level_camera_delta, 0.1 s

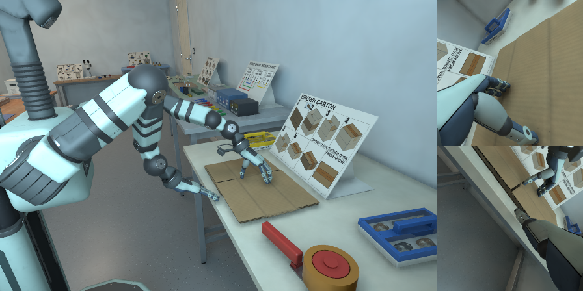R -113 512 732, 1 100 -2, 95 0 30, 24, tips 47 87 63, 22 118 85, 4 129 86, -15 121 82. L 111 479 838, 2 100 -1, -89 3 46, 81, tips 13 10 103, 18 -89 104, 3 -92 105, -11 -90 102. Base. Camera 1282, -2 38 93, 100 5 0

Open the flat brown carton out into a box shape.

R503502501500500501500t500500500i500503496m500499501r500500500 L496517501501499504493t502496501m499510502 B500500500
